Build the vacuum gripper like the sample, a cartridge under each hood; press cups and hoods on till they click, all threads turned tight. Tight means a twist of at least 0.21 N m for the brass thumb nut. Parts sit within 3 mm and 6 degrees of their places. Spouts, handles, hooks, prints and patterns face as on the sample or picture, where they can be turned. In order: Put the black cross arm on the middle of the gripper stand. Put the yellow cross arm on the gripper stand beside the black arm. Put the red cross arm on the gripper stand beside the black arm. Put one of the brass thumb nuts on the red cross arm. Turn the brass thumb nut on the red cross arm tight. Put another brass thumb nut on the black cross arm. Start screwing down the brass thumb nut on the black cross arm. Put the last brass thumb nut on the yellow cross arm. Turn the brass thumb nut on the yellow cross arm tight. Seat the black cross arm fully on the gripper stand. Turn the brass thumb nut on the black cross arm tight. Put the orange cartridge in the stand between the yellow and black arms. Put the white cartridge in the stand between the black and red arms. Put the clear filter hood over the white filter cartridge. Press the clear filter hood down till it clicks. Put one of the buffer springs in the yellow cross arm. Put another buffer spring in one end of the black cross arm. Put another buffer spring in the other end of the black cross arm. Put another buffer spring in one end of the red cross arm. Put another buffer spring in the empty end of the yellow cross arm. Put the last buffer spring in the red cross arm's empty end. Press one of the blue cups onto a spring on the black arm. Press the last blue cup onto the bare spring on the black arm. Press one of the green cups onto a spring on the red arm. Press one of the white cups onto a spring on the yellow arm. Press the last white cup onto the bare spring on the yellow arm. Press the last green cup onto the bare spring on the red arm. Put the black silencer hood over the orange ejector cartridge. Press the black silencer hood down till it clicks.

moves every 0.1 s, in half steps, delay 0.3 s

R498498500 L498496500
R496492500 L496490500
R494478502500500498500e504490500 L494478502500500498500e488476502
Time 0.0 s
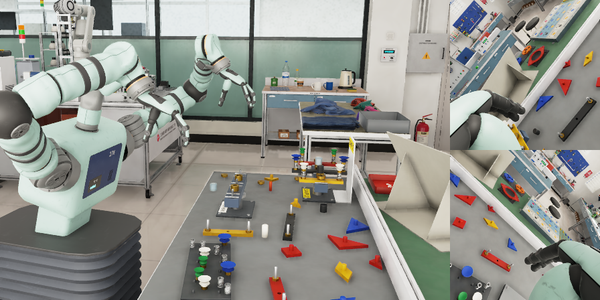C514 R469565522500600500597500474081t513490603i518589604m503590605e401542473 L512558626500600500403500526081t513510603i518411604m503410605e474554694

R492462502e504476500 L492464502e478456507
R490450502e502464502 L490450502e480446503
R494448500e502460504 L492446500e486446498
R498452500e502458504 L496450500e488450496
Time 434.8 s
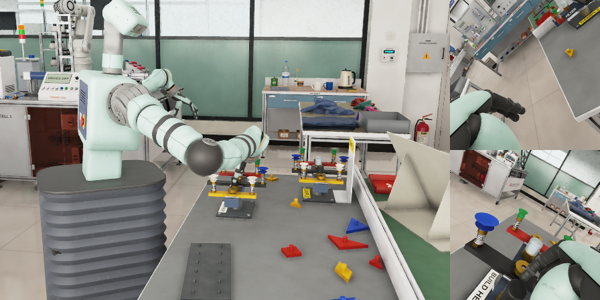C514 R513618629474596513515491598020t513516605i513562605m505536562e491576534 L458593769500600500403500478081t513510603i518411604m503410605e372586761

R496484500489500478500
R496488500491500484500
R496492500496500490500
hold
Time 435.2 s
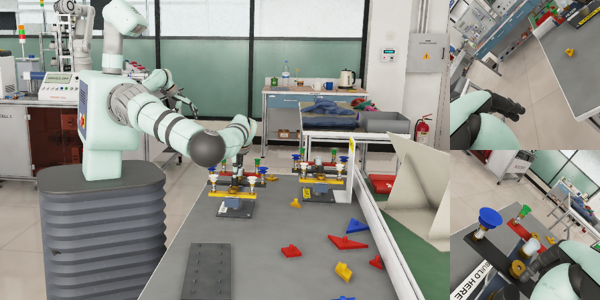C514 R512614629494600503514498599020t513516605i513562605m505536562e493571534 L458593769500600500403500478081t513510603i518411604m503410605e372586761

hold
hold
hold
R498498498
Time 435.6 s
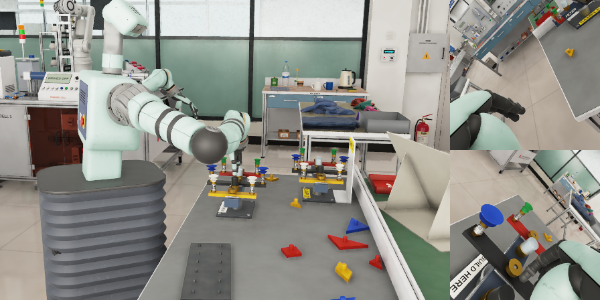C514 R512614629500600500514500599020t513516605i513562605m505536562e494570535 L458593769500600500403500478081t513510603i518411604m503410605e372586761

R498500498
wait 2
Rt499502500i500499500
Rt499508500i500494500
Rt500513500i501488500
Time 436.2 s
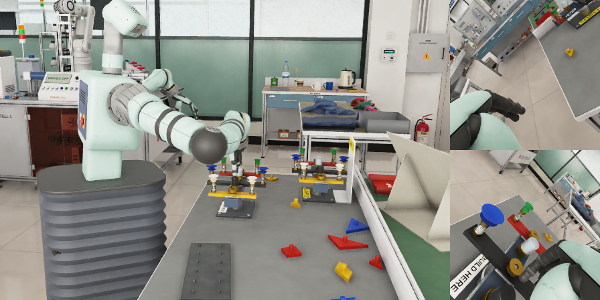C514 R512614629500600500514499599020t513516605i513562605m505536562e494571535 L458593769500600500403500478081t513510603i518411604m503410605e372586761

hold
Rt501505499i501496499
Rt500501500i500499500
Rt500502499i500499500
Rt500507498i500493498m500500499
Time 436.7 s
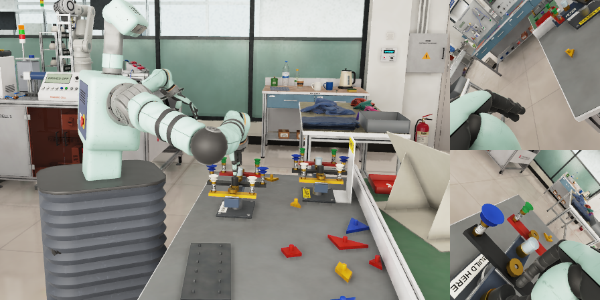C514 R512614629500600500514499599003t513528604i514551605m505536562e494571535 L458593769500600500403500478081t513510603i518411604m503410605e372586761

Rt501512496i502488496m500500497
Rt500500501i500499500m500500501
Rt500499500i500501500m500500501
Ri499502501m500500499
Rt500498500i499504501m500500501
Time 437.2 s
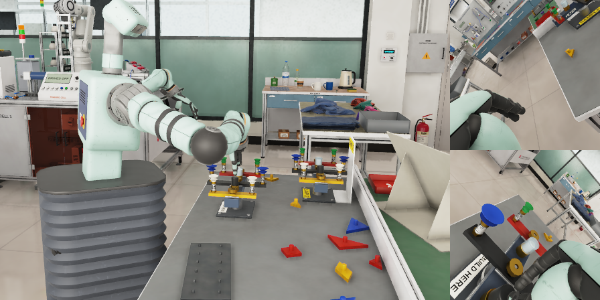C514 R512614629500600500514499599000t513534602i514544603m505537561e494571535 L458593769500600500403500478081t513510603i518411604m503410605e372586761

Rt500503500i500499500m500500499
Rt500508498i501494498m500500498
Rt501512496i502489496
Rt499495501i499503501m500500499
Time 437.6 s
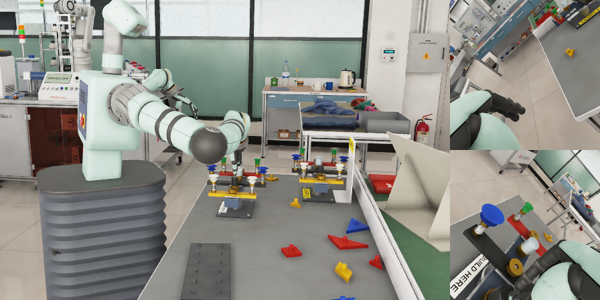C514 R512614629500600500514499599000t513532603i513548605m505536562e494571535 L458593769500600500403500478081t513510603i518411604m503410605e372586761

R498502498m500500502
R498508498m500500502
R498514500t500497501m500500502
R498516500
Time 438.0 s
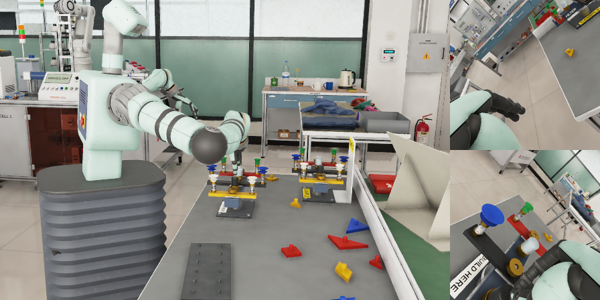C514 R512614629500600500514499599000t513533603i514547604m505537560e494571535 L458593769500600500403500478081t513510603i518411604m503410605e372586761

R498516498498500500500i500502500
R500522498t501506499i500497499
R500524498t501508498i501494499m500500498
Rm500500497
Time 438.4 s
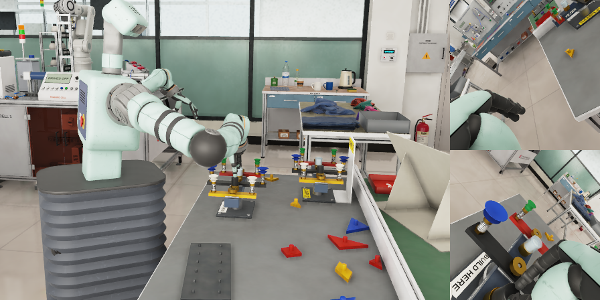C514 R512616629501600500514500599002t512529604i513549605m505537562e494572535 L458593769500600500403500478081t513510603i518411604m503410605e372586761

Rt502510497i501492497
R502522496t502508498i501495498m500500497
hold
Rt502509498i501493498m500500497
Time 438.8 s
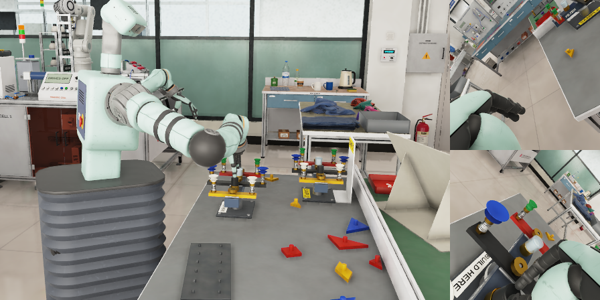C514 R512616630501600500514500599002t512528604i513549605m505537560e494573535 L458593769500600500403500478081t513510603i518411604m503410605e372586761

Rt502510497i501492497
R502500498t502506498i501495498m500500499
R502470496500502502500t501496500i500505500m500500502
R511446480502512500500t501485501i500514501m500500505
R520438453502526500500t500481501i499519502m500500504
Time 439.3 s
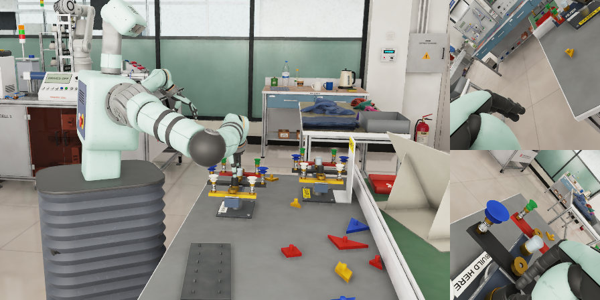C514 R512616629500600499514501599000t512530604i513549604m506537556e494572535 L458593770500600500403500478081t513510603i518411604m503410605e372586761

R528444435500534500500i499513501m500501503
R534452429500536500500m500500502
R538460427500536500500t500497500
R540464427500536500500
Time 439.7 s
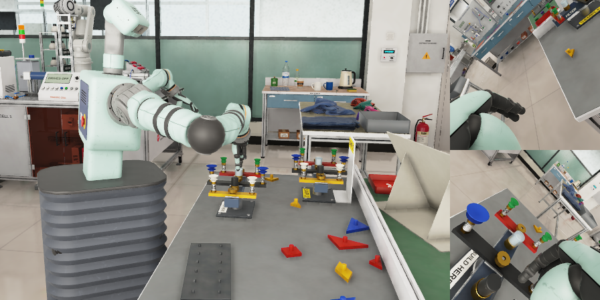C514 R516606623500600500527500596019t513518605i513562605m506537560e492563531 L458593770500600500403500478081t513510603i518411604m503410605e372586761

R540466429500536500500
R538468429500534500500
R528474443500526500500
R517482461498518500500
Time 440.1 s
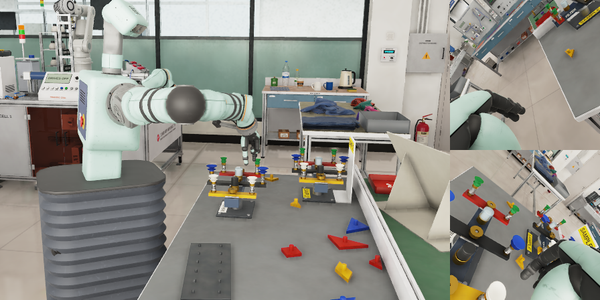C514 R524598607500600500553500585026t513513604i513565605m506537562e481544523 L458593769500600500403500478081t513510603i518411604m503410605e372586761

R507490478498510500500
hold
R500498498
hold
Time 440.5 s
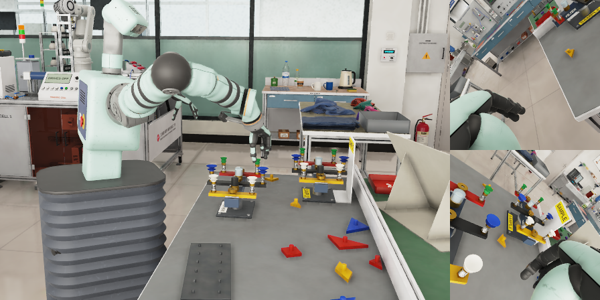C514 R530593596500600500567500574026t513513604i513565605m506537562e472525523 L458593769500600500403500478081t513510603i518411604m503410605e372586761

R498498498
hold
hold
hold
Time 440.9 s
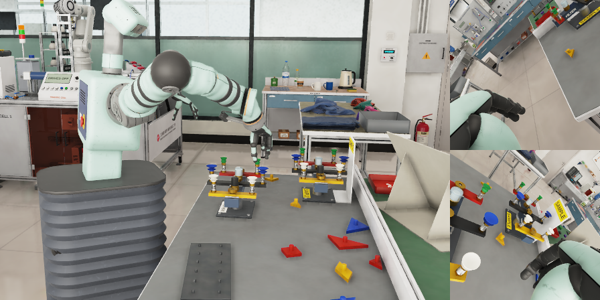C514 R531593596500600500567500574026t513513604i513565605m506537562e472525523 L458593769500600500403500478081t513510603i518411604m503410605e372586761

hold
hold
hold
hold
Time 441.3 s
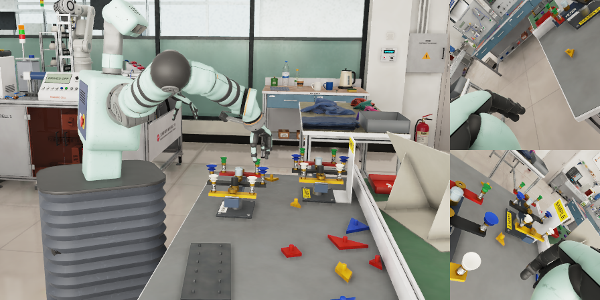C514 R530593596500600500567500574026t513513604i513565605m506537562e472525523 L458593769500600500403500478081t513510603i518411604m503410605e372586761

hold
hold
hold
hold
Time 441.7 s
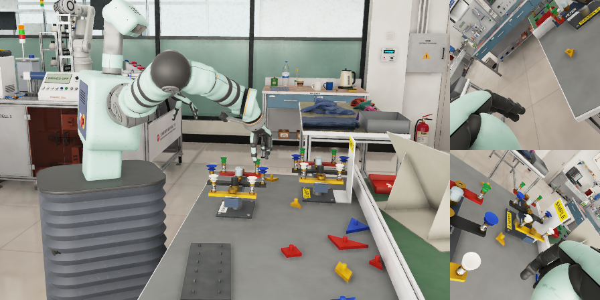C514 R530593596500600500567500574026t513513604i513565605m506537562e472525523 L458593769500600500403500478081t513510603i518411604m503410605e372586761

done
